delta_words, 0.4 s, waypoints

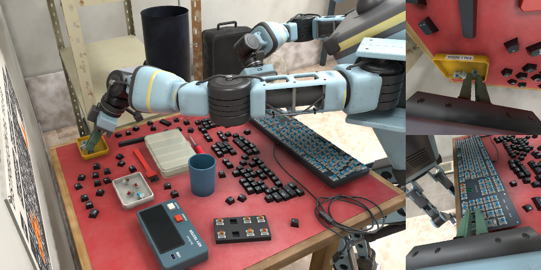R 202 557 1071, 30 67 -68, -89 -5 -45, 10. L -331 564 842, -56 82 -12, 21 0 -98, 10. Base. Camera 1346, -1 54 84, 100 2 0

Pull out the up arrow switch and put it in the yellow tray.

R down 10 tipaway 1 close 1 L right 9 up 28 near 8 tipright 2 open 1 B500500500
